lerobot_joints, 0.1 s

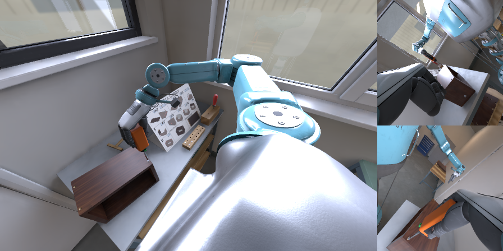R joints 83 73 -80 123 113 -53 -38, 371 -197 1136, 5 14 -99, 19 97 15, 38, tips 11 12 128, 23 65 129, 3 64 135. L joints 75 52 -76 70 136 -80 -102, 480 246 1088, 9 -36 -93, 32 89 -32, 0, tips 21 -44 81, 17 -48 124, 6 -43 74. Torso joints 421. Base. Head -57 46. Camera 78 -68 1479, 38 -59 -71, -84 -54 0
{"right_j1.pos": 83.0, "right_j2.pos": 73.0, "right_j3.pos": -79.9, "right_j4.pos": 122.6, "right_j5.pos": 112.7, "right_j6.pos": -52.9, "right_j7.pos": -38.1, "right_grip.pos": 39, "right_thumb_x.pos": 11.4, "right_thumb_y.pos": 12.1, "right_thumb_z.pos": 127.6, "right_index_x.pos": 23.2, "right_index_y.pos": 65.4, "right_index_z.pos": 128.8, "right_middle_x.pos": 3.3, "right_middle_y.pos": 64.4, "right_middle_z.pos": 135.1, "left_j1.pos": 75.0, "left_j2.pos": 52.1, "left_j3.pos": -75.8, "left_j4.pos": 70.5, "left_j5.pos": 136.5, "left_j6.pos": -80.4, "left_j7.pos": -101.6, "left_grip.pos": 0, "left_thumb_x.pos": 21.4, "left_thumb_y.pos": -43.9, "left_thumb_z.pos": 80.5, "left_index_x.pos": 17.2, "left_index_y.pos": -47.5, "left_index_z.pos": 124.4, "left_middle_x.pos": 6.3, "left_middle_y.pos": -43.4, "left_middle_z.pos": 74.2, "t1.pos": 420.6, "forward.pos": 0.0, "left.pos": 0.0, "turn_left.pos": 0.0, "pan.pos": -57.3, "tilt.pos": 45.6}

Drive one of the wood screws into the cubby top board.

{"right_j1.pos": 82.3, "right_j2.pos": 73.2, "right_j3.pos": -80.4, "right_j4.pos": 122.6, "right_j5.pos": 112.2, "right_j6.pos": -51.9, "right_j7.pos": -38.3, "right_grip.pos": 24, "right_thumb_x.pos": 12.0, "right_thumb_y.pos": 28.4, "right_thumb_z.pos": 127.6, "right_index_x.pos": 21.6, "right_index_y.pos": 56.3, "right_index_z.pos": 127.3, "right_middle_x.pos": 3.8, "right_middle_y.pos": 51.4, "right_middle_z.pos": 131.1, "left_j1.pos": 75.0, "left_j2.pos": 51.9, "left_j3.pos": -75.8, "left_j4.pos": 70.2, "left_j5.pos": 136.5, "left_j6.pos": -80.4, "left_j7.pos": -101.6, "left_grip.pos": 0, "left_thumb_x.pos": 22.0, "left_thumb_y.pos": -44.5, "left_thumb_z.pos": 80.9, "left_index_x.pos": 17.1, "left_index_y.pos": -47.3, "left_index_z.pos": 124.7, "left_middle_x.pos": 6.6, "left_middle_y.pos": -43.7, "left_middle_z.pos": 74.2, "t1.pos": 420.3, "forward.pos": 0.0, "left.pos": 0.0, "turn_left.pos": 0.0, "pan.pos": -57.2, "tilt.pos": 45.6}
